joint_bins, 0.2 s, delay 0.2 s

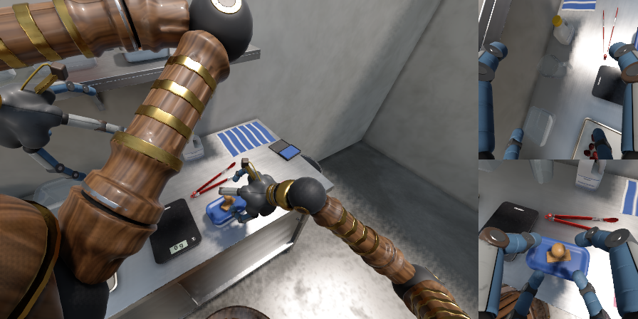R joints 39 43 -85 141 41 -81 153, 479 132 177, 31 68 -66, 45 -72 -53, 78, tips 0 -49 179, 49 0 179, 0 49 179, -49 0 179. L joints -18 114 59 146 -96 -108 -27, 390 498 430, 62 9 -78, 20 -98 4, 195, tips 0 110 179, 110 0 179, 0 -110 179, -110 0 179. Torso joints 378. Camera 114 21 725, 68 18 -71, 26 -97 0

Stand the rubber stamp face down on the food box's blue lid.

119 137 142 130 139 120 137 103 128 128 128 128 128 128 128 128 128 128 128 128 128 128 128 128 128 128 128 255 128 128 128 128 128 128 128 128 128 128 128 128 128
